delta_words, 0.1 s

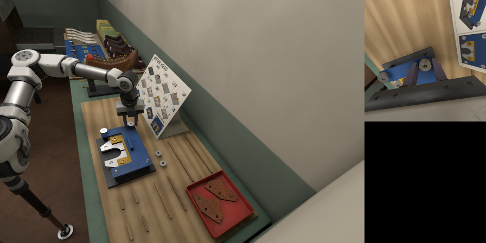R -161 561 598, 0 100 0, 93 0 38, 36. Base. Camera 649, 10 65 76, 99 -15 0

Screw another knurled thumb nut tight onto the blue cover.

R ccw 19 close 36 B500500500
